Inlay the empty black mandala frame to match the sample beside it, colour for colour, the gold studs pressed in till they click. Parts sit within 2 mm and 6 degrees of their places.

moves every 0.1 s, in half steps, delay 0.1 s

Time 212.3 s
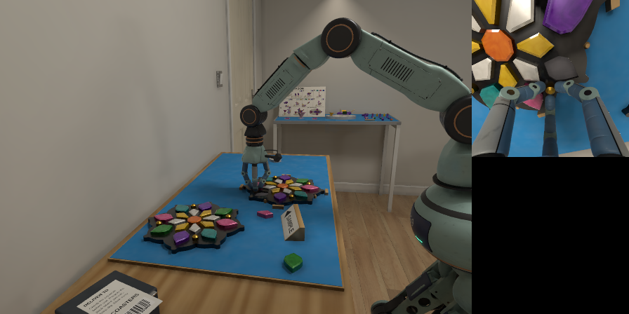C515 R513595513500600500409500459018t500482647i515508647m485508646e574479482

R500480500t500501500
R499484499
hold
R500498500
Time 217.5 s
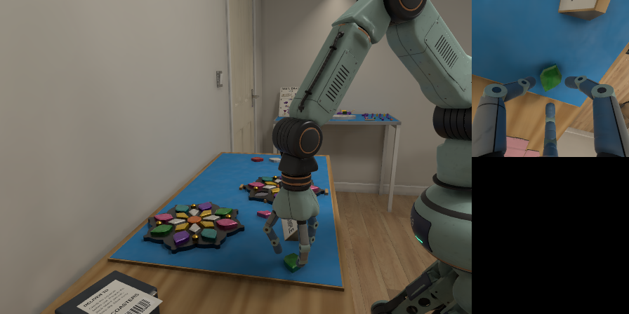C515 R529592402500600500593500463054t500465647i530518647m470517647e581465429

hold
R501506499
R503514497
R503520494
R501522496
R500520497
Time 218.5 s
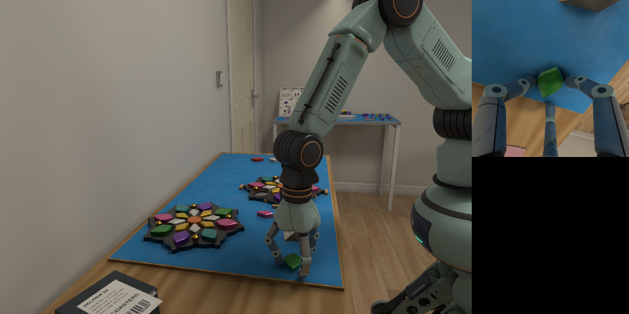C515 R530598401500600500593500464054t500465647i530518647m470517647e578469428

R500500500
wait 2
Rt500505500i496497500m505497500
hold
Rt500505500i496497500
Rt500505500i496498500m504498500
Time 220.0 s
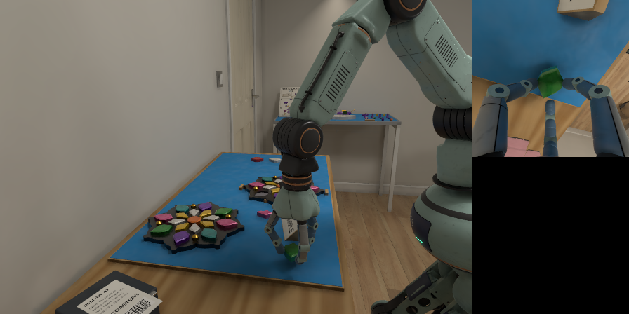C515 R529591403499600500592500462043t500469646i526516646m477513646e581465430

R486478593499522499500
R485492612500526500500
R485500617501526499500
R483500622503528500500
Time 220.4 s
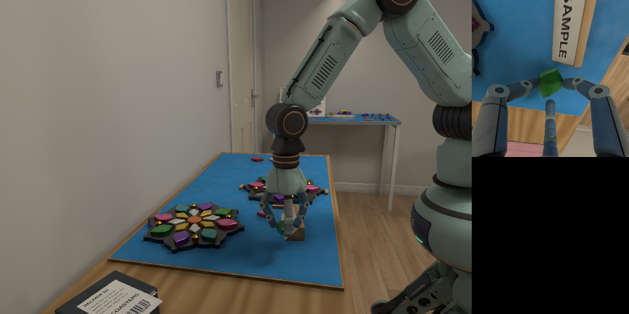C515 R526587425500600499585499447043t500469646i526516646m477513646e583461440

R482500623501528501500
R483500625500528500500
R483500625501530499500t500502500i499497500
R482500623503530500500
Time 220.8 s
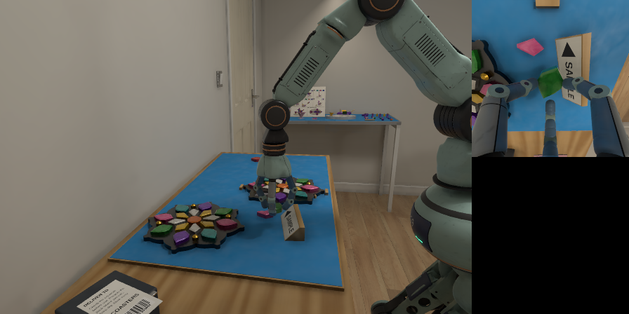C515 R522587452500600499571499430043t500469646i526516646m477513646e582461452

R485500620503528500500
R485502623503528500500
R482502623501528501500
R482500620501528501500
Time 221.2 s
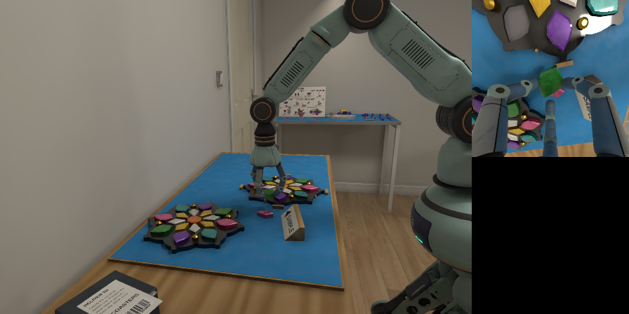C515 R519587479500600499554499416043t500469647i527515647m477513646e580464464

R486504605501524499500
R489512579501518499500
R493522550501512501500
R497532523501506501500
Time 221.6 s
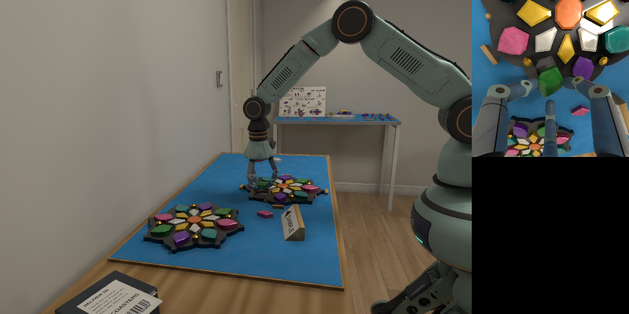C515 R515589500501600499539499408043t500469647i527515647m477513646e577471474

R500532508
R499520501
R500510500
hold
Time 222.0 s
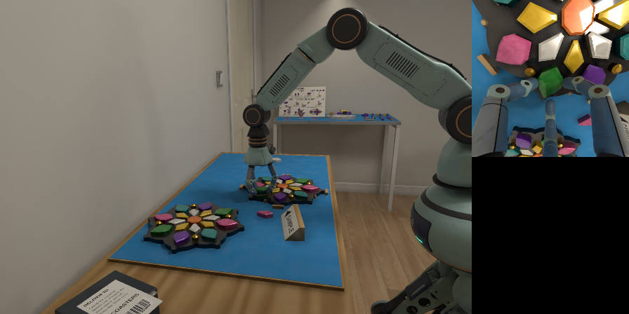C515 R515594502500600499538500407043t500469647i527515647m477513646e575475477

hold
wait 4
R500502497
R500504497499500499500
hold
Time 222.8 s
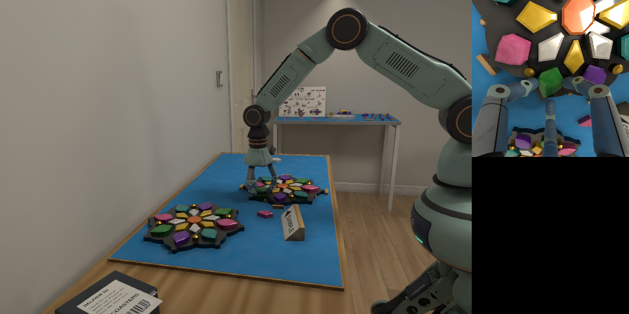C515 R515595501500600500538500408043t500469647i527515647m477513646e575475477

R500506500
R500506500
R500504500
hold
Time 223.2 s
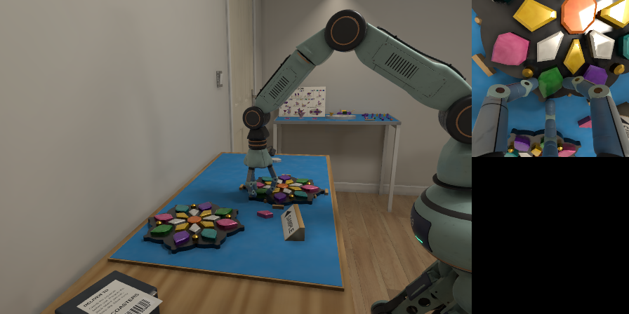C515 R515596501501600499538499408043t500469647i527515647m477513646e574475477

hold
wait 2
Rt500501500i499499499
Rt500499500i499500500
Rt500498500i502501500m498501500
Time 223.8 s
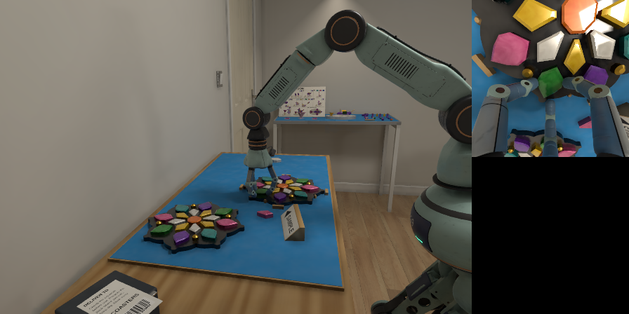C515 R515596501501600499538499408043t500469647i527515647m477513646e574476477

Rt500497500i503501500m497502500
hold
Rt500499500i501501500m497502500
R500496500
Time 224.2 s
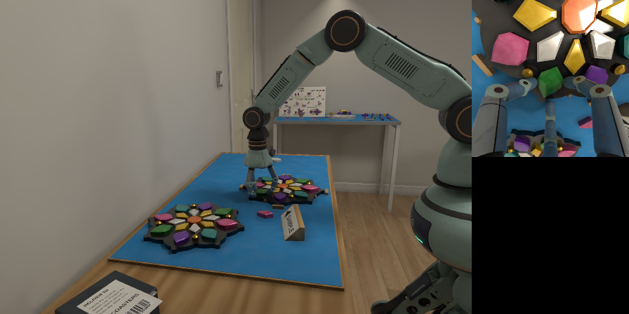C515 R515596501501600499538499408048t500467647i529516647m474515646e574476477

R500488500
R506468503
R516444504
R538426510m499500501
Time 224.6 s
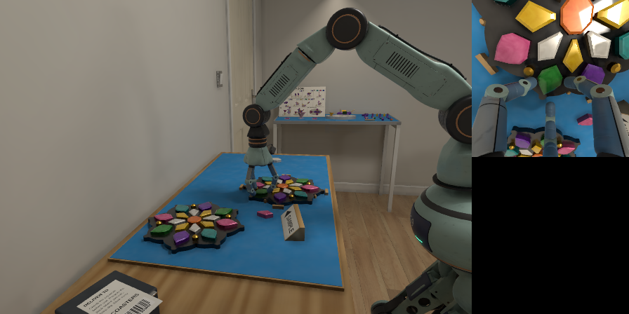C515 R516591502500600499538499408050t500467647i529517647m472516646e578471476

R567420521
R595428529
R615448535
R625470536
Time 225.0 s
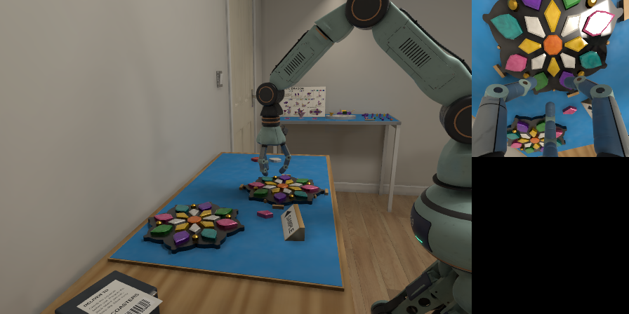C515 R529576506500600499538499408051t500467647i529517647m471516647e589460475

R625488536501500499500
R610498534
R586500527
R554502517
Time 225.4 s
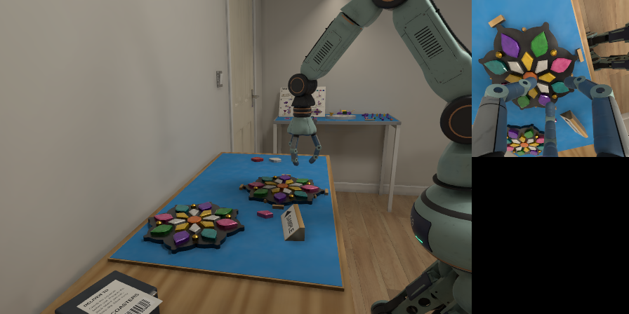C515 R558572514499600500538500408051t500467647i529517647m471516647e606449474

R527502507
hold
R501500501
hold
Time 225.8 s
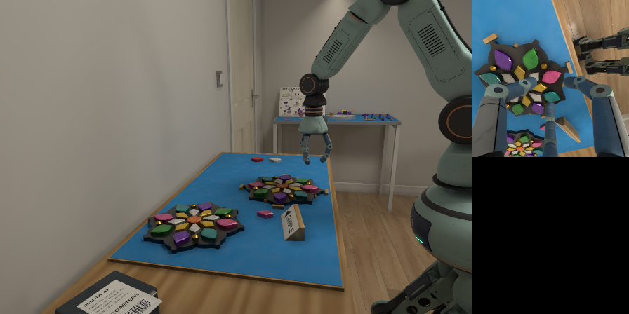C515 R563573516500600500538500408051t500467647i529517647m471516647e607448474

hold
hold
hold
hold
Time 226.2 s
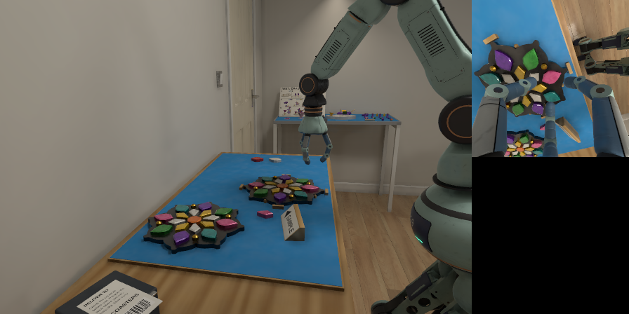C515 R563573516500600500538500408051t500467647i529517647m471516647e607448474

hold
hold
hold
hold
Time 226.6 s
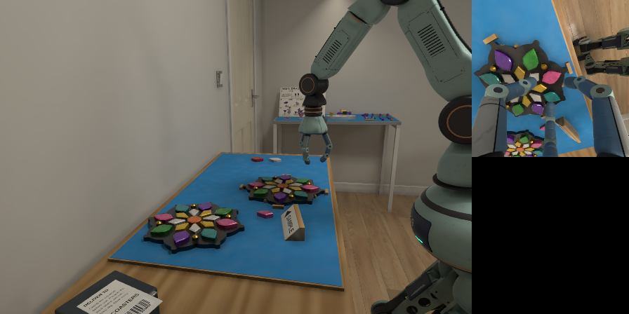C515 R563573516500600500538500408051t500467647i529517647m471516647e607448474

done
